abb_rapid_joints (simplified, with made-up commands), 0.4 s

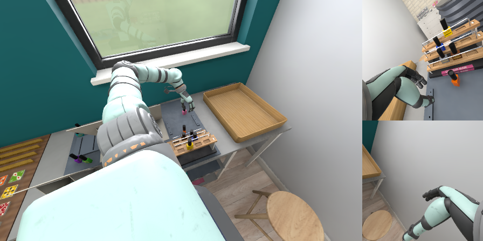R joints 117 73 -75 100 -120 102 -158, 495 -199 558, 0 0 -100, 100 0 0, 81, tips 13 -10 103, 18 89 104, 3 90 105. L joints 16 90 -41 74 164 -78 -75, 338 528 147, -9 -5 -99, -42 91 -1, 30, tips 13 -18 105, 18 -60 106, 3 -61 106. Torso joints 308. Base. Head 60 48. Camera 64 70 673, 29 58 -76, 86 -50 -6
T_ROB_R: MoveAbsJ [116.9,72.8,-75.3,99.6,-120.3,102.1,-157.8], v10, fine, tool0;
T_ROB_R: g_MoveTo 80.6;
T_ROB_R: Set_thumb [12.6,-10.4,103.3];
T_ROB_R: Set_index [17.8,89.0,104.3];
T_ROB_R: Set_middle [3.4,89.6,105.3];
T_ROB_L: MoveAbsJ [15.7,90.1,-41.3,73.6,163.8,-78.2,-74.7], v10, fine, tool0;
T_ROB_L: g_MoveTo 29.8;
T_ROB_L: Set_thumb [13.1,-18.3,104.9];
T_ROB_L: Set_index [18.0,-60.5,105.7];
T_ROB_L: Set_middle [3.3,-60.9,105.6];
Set_torso [307.9];
Set_base [0.0,0.0,0.0];
Set_head [59.9,48.0];

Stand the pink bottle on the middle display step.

T_ROB_R: MoveAbsJ [117.0,72.8,-75.3,99.5,-120.3,102.1,-157.8], v10, fine, tool0;
T_ROB_L: MoveAbsJ [-2.5,90.2,-24.7,77.0,155.4,-52.7,-63.1], v200, fine, tool0;
T_ROB_L: g_MoveTo 30.0;
T_ROB_L: Set_thumb [12.9,-18.1,104.9];
T_ROB_L: Set_index [18.3,-60.2,105.8];
T_ROB_L: Set_middle [3.3,-61.0,105.6];
Set_base [0.1,0.0,0.0];
Set_head [59.8,47.9];
